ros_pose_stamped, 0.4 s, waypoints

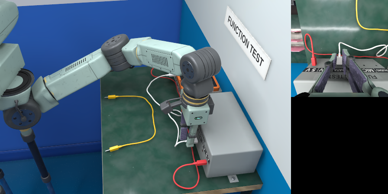R 759 -97 60, -1 0 -100, -24 97 0, 16. Base. Camera 698 -649 685, -8 75 -66, 99 10 0
pose: {position: {x: 0.7594, y: -0.0971, z: 0.0601}, orientation: {x: 0.121, y: -0.993, z: -0.001, w: 0.004}}
gripper: {position: 0.0157}
base: {forward: 0.0000, left: 0.0000, turn_left: 0.000}

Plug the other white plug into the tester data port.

pose: {position: {x: 0.7698, y: -0.0941, z: 0.0594}, orientation: {x: 0.122, y: -0.992, z: -0.001, w: -0.011}}
gripper: {position: 0.0000}
